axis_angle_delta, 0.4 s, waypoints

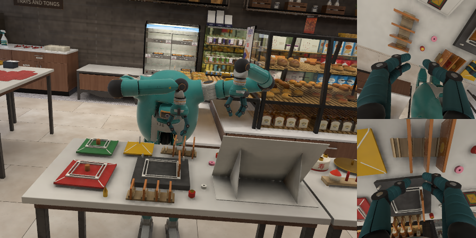R 396 38 147, 2 2 -100, 11 99 3, 23, tips 0 -20 145, 12 19 147, -12 19 146. L 402 311 263, 1 -1 -100, 26 -97 1, 24, tips 0 21 145, 12 -20 147, -12 -20 147. Base. Camera 1758 -86 678, -94 8 -32, 6 99 8

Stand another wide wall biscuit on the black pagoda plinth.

right position: -8.6 -0.1 -4.1; rotation: -0.47 0.43 -0.77 2.8; gripper: 2.3; index: 0.0 0.0 0.0; middle: 0.0 0.0 0.0
left position: 0.0 0.0 0.0; gripper: 2.5; thumb: 0.0 0.0 0.0; index: 0.0 0.0 0.0; middle: 0.0 0.0 0.0
